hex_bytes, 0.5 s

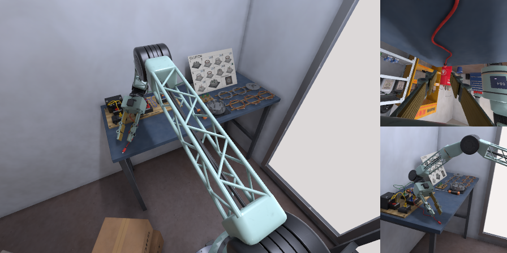R -364 680 645, -14 44 -89, 99 -1 -16, 46. Base. Camera 744, 0 68 73, 100 0 0

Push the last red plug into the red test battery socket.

86F8099297F47F67DCDEF800800800
